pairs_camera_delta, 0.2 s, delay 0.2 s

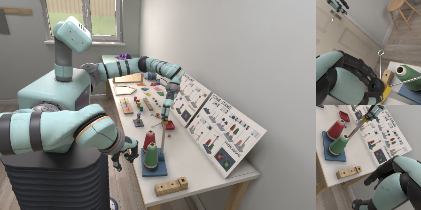R -90 165 518, -8 88 46, 67 -29 68, 18, tips 13 18 104, 13 61 105, 5 37 62. L 36 53 834, -8 89 45, 19 -43 88, 19, tips 13 -23 104, 20 -55 105, 5 -54 105. Base. Camera 701, 8 -89 -46

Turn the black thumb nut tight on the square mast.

R: position x=+0 y=+0 z=+0 grip=+1 thumb thumb_x=+0 thumb_y=+1 thumb_z=+0 index index_x=+0 index_y=+0 index_z=+0 middle middle_x=+0 middle_y=+0 middle_z=+0 | L: position x=+1 y=-1 z=+1 rotation rx=+0.0 ry=+0.0 rz=+0.0 grip=-14 thumb thumb_x=+0 thumb_y=-4 thumb_z=-1 index index_x=-1 index_y=+2 index_z=-1 middle middle_x=+0 middle_y=+2 middle_z=-1 | base forward=+0 left=+0 turn_left=+0.0
